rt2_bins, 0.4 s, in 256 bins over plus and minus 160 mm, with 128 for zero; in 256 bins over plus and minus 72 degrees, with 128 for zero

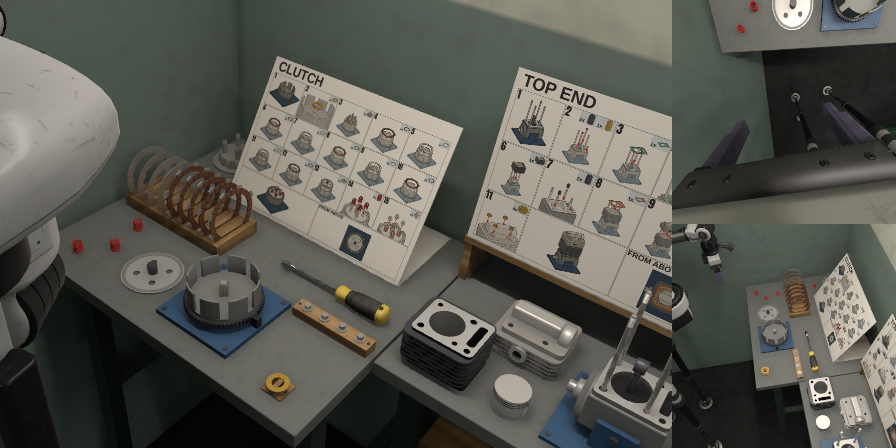R 446 216 1087, 0 0 -100, -1 -100 0, 100. Base. Camera -112 -529 1643, 74 33 -59, 45 -89 6

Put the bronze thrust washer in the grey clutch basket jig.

0 157 69 96 128 128 124 139 128 128 128
